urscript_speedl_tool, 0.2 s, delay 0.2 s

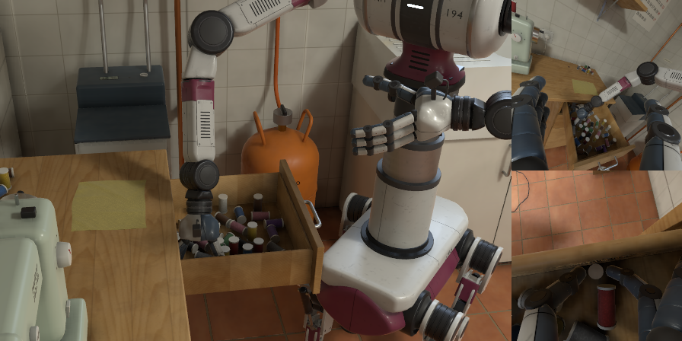R -96 966 1149, 2 87 -50, -100 -2 -9, 26, tips 0 -24 145, 23 103 129, 0 20 146, -23 102 129. L 213 488 1047, -95 13 28, 21 -38 90, 126, tips 0 76 145, 23 -74 147, 0 -74 147, -23 -74 147. Camera 984, 2 51 86, 100 -3 0

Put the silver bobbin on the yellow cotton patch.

speedl(in_tool([0.000, 0.000, 0.000, 0.00, 0.00, 0.00]), a=5) # right
rq_move(246) # right
set_thumb([0.000, 0.000, 0.000]) # right
set_index([0.000, 0.000, 0.000]) # right
set_middle([0.000, -0.011, 0.000]) # right
set_ring([0.000, 0.000, 0.000]) # right
speedl(in_tool([0.000, 0.000, 0.000, 0.00, 0.00, 0.00]), a=5) # left
rq_move(0) # left
set_thumb([0.000, 0.000, 0.000]) # left
set_index([0.000, 0.000, 0.000]) # left
set_middle([0.000, 0.000, 0.000]) # left
set_ring([0.000, 0.000, 0.000]) # left
